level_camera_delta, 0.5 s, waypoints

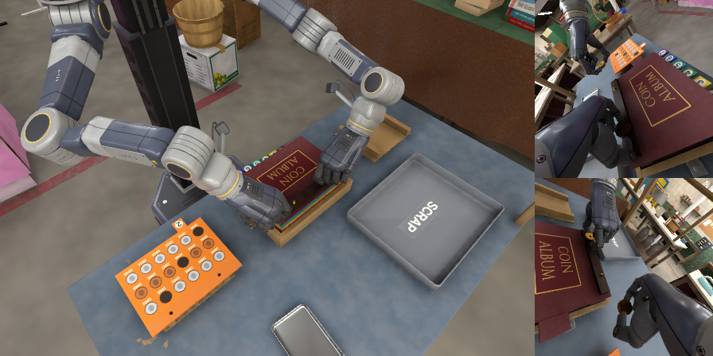R -19 600 363, 1 100 0, 99 -1 -13, 12, tips 17 28 106, 18 65 108, 7 44 65, -10 42 58, -21 41 52. L 139 635 501, 1 100 0, 70 0 71, 17, tips 17 -24 106, 17 -68 108, 6 -44 74, -10 -40 66, -22 -40 59. Base. Camera 727, -2 79 62, 100 2 0

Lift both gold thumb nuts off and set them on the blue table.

R500500500500500500488t500502499i501494498m500500500r500500500l500501499 L500500500500500500483t500492497i501510497m500500497r500500498l501500498 B500500500
